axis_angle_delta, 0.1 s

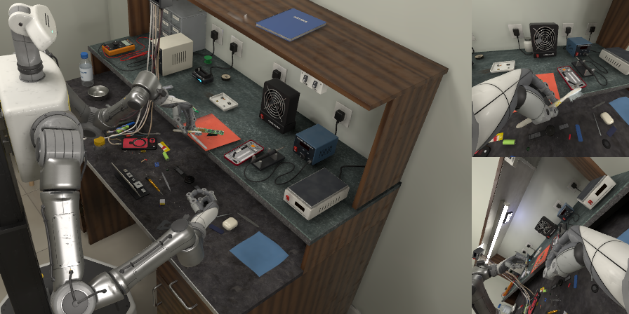R 452 -256 249, 0 100 0, 100 0 0, 0, tips 19 45 122, 19 58 124, 7 47 74, -11 45 66. L 553 52 255, 8 -56 -83, -97 -25 7, 6, tips 17 -38 134, 25 -61 135, 7 -60 135, -12 -60 131. Base. Camera -33 -1287 1341, 40 66 -63, 89 -45 9

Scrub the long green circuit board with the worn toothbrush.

right position: 0.0 0.0 0.0; rotation: -0.50 0.16 -0.85 0.1; thumb: 0.0 0.2 -0.1; index: 0.0 -0.3 -0.1; middle: 0.0 0.0 0.0; ring: 0.0 0.0 0.0
left position: 0.0 0.0 0.0; rotation: 0.93 -0.08 0.37 0.1; gripper: 0.0; thumb: -0.5 -2.2 -0.9; index: -0.2 1.2 -0.5; middle: -0.1 0.8 -0.4; ring: 0.0 0.1 0.0
base: 0.0 0.0 5.6
